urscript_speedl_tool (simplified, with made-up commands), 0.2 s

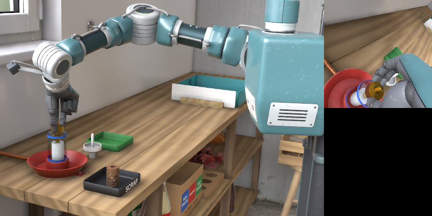R -270 373 1233, -1 100 0, 2 0 100, 26, tips 16 28 124, 23 69 125, 6 69 125, -10 43 56, -22 42 51. Base. Camera 502, 1 25 97, 100 -4 0

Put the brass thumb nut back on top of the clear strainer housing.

speedl(in_tool([0.000, 0.000, 0.000, -0.01, 0.00, 1.13]), a=5)
rq_move(225)
set_thumb([-0.003, -0.014, 0.004])
set_index([0.002, 0.009, 0.003])
set_middle([0.000, 0.000, 0.000])
set_ring([0.000, 0.000, 0.000])
set_little([0.000, 0.000, 0.000])
set_base([0.000, 0.000, 0.00])
